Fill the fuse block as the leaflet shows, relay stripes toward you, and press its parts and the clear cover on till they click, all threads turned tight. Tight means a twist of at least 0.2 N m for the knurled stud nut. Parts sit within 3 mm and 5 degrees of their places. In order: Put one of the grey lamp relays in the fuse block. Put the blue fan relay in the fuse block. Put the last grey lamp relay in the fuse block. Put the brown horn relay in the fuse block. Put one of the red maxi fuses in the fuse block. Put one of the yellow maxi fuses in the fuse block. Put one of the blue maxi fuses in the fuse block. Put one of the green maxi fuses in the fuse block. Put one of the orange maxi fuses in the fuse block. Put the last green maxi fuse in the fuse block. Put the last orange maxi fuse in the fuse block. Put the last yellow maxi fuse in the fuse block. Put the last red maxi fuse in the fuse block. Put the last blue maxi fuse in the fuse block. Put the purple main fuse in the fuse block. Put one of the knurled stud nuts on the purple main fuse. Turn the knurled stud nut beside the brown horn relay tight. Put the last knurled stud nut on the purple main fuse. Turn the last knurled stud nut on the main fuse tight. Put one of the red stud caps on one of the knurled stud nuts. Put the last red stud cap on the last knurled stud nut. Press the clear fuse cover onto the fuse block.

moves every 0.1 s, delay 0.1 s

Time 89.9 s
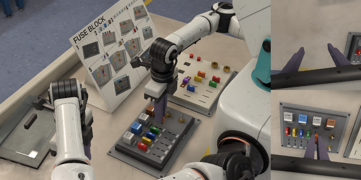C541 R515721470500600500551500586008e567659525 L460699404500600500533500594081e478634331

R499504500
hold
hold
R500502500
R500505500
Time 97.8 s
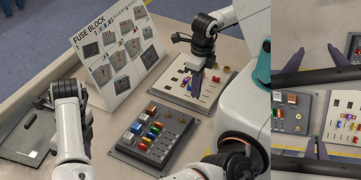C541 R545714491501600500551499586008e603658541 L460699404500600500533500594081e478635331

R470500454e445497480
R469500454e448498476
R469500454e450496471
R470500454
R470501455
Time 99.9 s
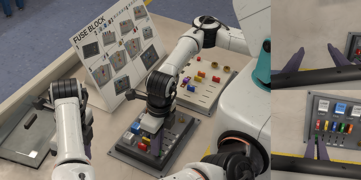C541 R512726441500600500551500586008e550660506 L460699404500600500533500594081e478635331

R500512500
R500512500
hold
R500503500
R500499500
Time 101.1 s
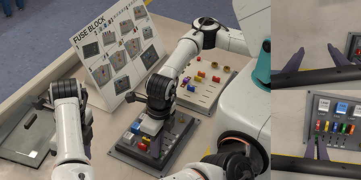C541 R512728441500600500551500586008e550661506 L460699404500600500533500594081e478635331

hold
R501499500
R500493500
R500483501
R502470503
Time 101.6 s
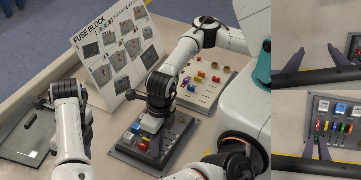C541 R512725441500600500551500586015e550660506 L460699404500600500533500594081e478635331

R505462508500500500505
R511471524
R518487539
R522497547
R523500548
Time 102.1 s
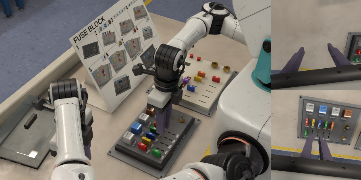C541 R518711454499600500551501586020e557653515 L460699404501600500533500594081e478635331

R523500547
R523500547
R523501548
R523501548
R522500547
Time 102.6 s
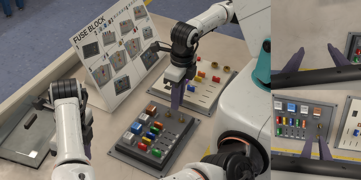C541 R530712480499600499551501586020e579655533 L460699404501600500533500594081e478635331

R522500547
R523500547
R523500548
R522500548
R522500548
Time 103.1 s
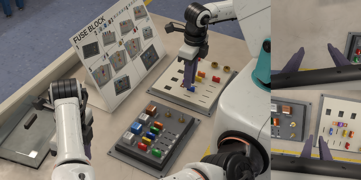C541 R543711506499600499551501586020e606657542 L460699404500600500533500594081e478635331

R523500547
R523500547
R522500548
R521503546
R516517534
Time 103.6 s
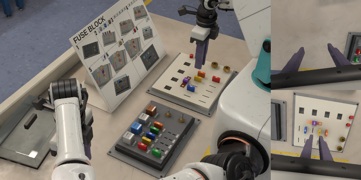C541 R555712532500600499551501586020e627658541 L460699404500600500533500594081e478635331

R510530521
R505530510
R501522504
R500511500
hold
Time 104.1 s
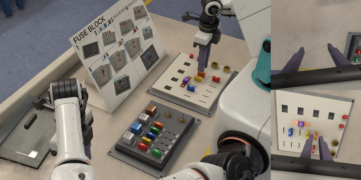C541 R559724541500600499551500586020e634661540 L460699404500600500533500594081e478635331

R500500500
hold
R500501500
R500506500e500499500
R500513500e500499500
R499516500
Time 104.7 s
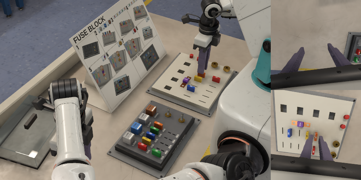C541 R559726540500600500551500586020e634661540 L460699404500600500533500594081e478635331

R500515500
R500509500
hold
hold
R500500500500500500480
hold
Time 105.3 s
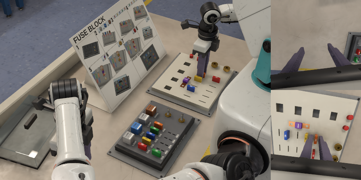C541 R559731540500600500551500586020e634662540 L460699404500600500533500594081e478635331

hold
hold
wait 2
R500491500
R499480498
R495468490
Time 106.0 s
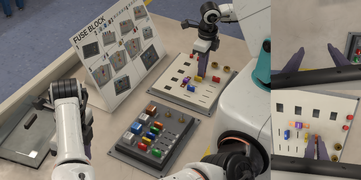C541 R559730540500600500551500586008e634662540 L460699404500600500533500594081e478635331

R490463480
R484470466
R480482456
R478492451
R477497450e462497503
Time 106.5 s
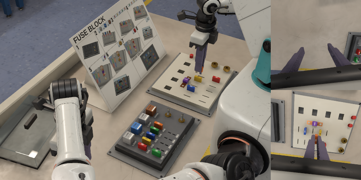C541 R552715527500600500551500586008e625659542 L460699404500600500533500594081e478635331

R476499449
R476500449
R477500449
R477500450
R476500450
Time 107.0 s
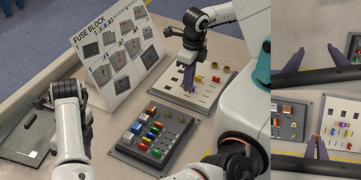C541 R540714499500600500551500586008e601658541 L460699404500600500533500594081e478635331

R476500450
R477500450
R477500449
R476501449
R476503450
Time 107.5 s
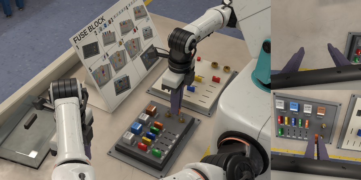C541 R527714471500600500551500586008e573657529 L460699404500600500533500594081e478635331

R478509453
R480514458
R487518472
R493518486
R497511495
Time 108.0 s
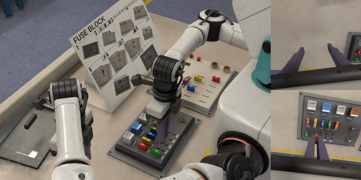C541 R516719448501600501551499586008e554659512 L460699404500600500533500594081e478635331

hold
hold
R500503501
R500506501
R500507501
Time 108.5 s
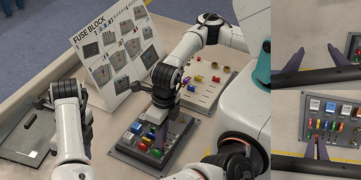C541 R515723447500600500551500586008e554661511 L460699404500600500533500594081e478635331

R501507500
R501509500
R500511500
R500512500
R500512500
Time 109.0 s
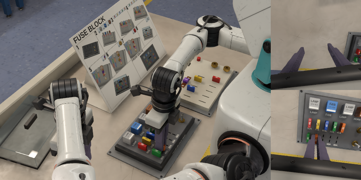C541 R515727447500600500551500586008e554663512 L460699404500600500533500594081e478635331

R500512500
hold
R500504500
R500499500
R500498500
hold
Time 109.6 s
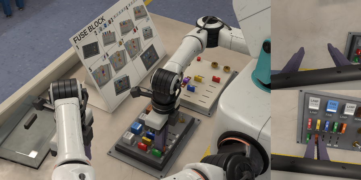C541 R515728447500600500551500586008e554664512 L460700404500600500533500594081e478635331

hold
hold
R500498500500500500510
R500498500500500500507
hold
hold
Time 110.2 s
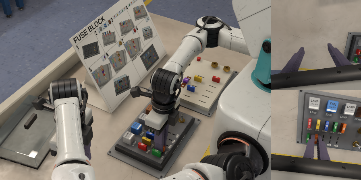C541 R515728447500600500551500586018e554663512 L460699404500600500533500594081e478635331

R500499500
R500492500
R500483500
R501469502
R504461507500500500505
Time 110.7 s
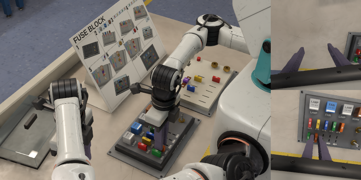C541 R515723447500600500551500586015e554661512 L460699404500600500533500594081e478635331

R510469522
R517483537
R521494546
R522499547
R522500547
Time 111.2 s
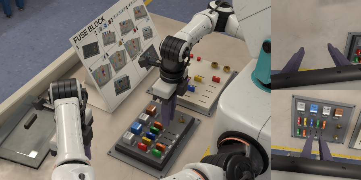C541 R522710461499600499551501586020e564655523 L460699404501600500533500594081e478635331

R522500548
R522501548
R521501547
R521500547
R522500548
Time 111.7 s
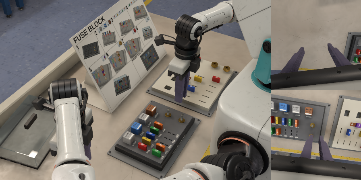C541 R534710487499600499551501586020e589657537 L460699404500600500533500594081e478635331

R522500548e546498510
R522500548
R521500548
R521500547
R522500547
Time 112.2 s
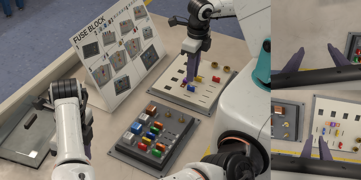C541 R546710514499600499551501586020e614658542 L460699404500600500533500594081e478635331

R521504545
R514519533
R508534518
R503533508
R501523502
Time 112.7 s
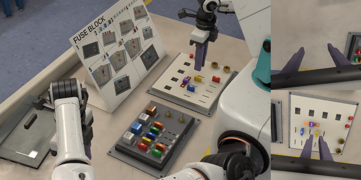C541 R555718533500600499551501586020e629661541 L460699404500600500533500594081e478635331

R500511500
hold
hold
R499506500
R499513500
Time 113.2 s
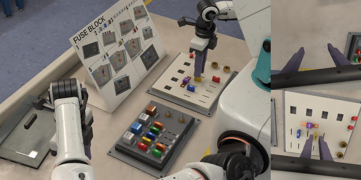C541 R555724534500600500551500586020e630662541 L460699404500600500533500594081e478635331

R500516499
R500515499
R500509500
hold
hold
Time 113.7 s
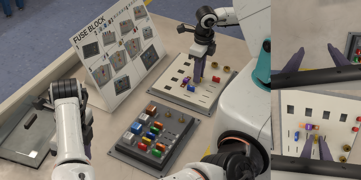C541 R555731533500600500551500586020e630665541 L460699404500600500533500594081e478635331

R500500500500500500480
hold
hold
hold
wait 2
R500491500
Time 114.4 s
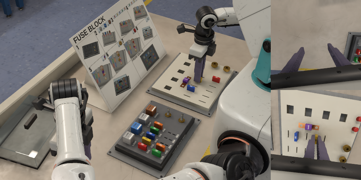C541 R555731534500600500551500586008e630665541 L460699404500600500533500594081e478635331

R499480498
R496469491e493489502
R491464480e484488503
R485470467e476490504
R481481457
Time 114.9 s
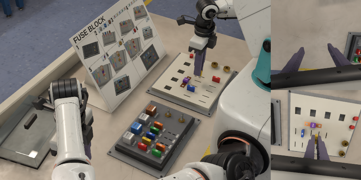C541 R553719529499600500551500586008e627661541 L460699404500600500533500594081e478634331

R479491452
R478497450
R477500450
R477500450
R478500450
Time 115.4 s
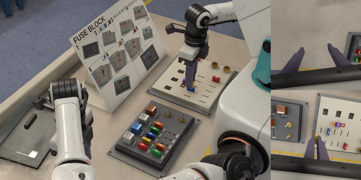C541 R542714504500600500551500586008e605659541 L460699404500600500533500594081e478635331

R478500450
R477500450
R477500450
R478501450
R478503451
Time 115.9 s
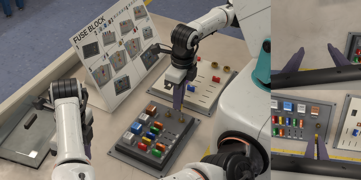C541 R529714476500600500551500586008e577659532 L460699404500600500533500594081e478635331

R479509454
R481515458
R488518472
R494517487
R498511496
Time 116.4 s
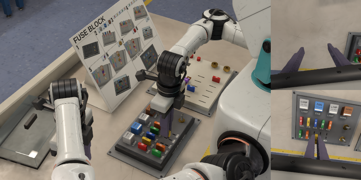C541 R519720453500600500551499586008e558661517 L460699404500600500533500594081e478635331

hold
hold
hold
R500503501
R500506501
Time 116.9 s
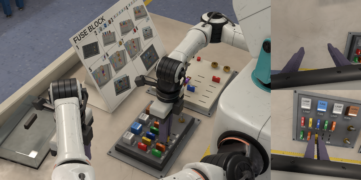C541 R518722452500600500551500586008e558663516 L460699404500600500533500594081e478635331

R500507500
R500507500
R500508500
R500510500
R500512500
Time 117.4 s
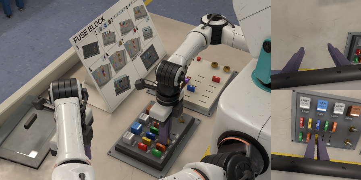C541 R519726453500600500551500586008e558664516 L460699404500600500533500594081e478635331

R500512500
R500512500
hold
R500504500
R500499500
R500498500
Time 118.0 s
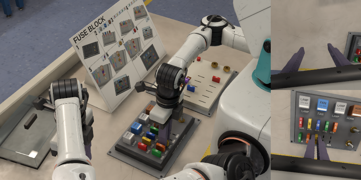C541 R518728453500600500551500586008e558665516 L460699404500600500533500594081e478635331

hold
hold
hold
R500498500500500500510
R500498500500500500507
hold
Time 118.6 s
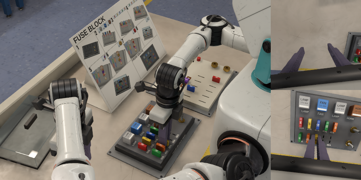C541 R518728453500600500551500586008e558665516 L460699404500600500533500594081e478635331

hold
R500499500
R500492500
R501483500
R503470503
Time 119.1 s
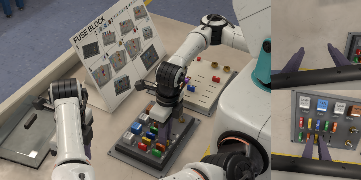C541 R518726453500600500551500586015e558664516 L460699404500600500533500594081e478635331

R506462508500500500505
R514469521
R522482534
R527493542e540488533
R529498543e545485531 Le499501501
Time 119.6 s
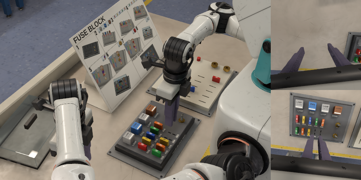C541 R524711461499600500551501586015e565657524 L460699404501600500533500594081e478635331

R529500543e548492528
R529501543
R529500543
R529500543
R528500543
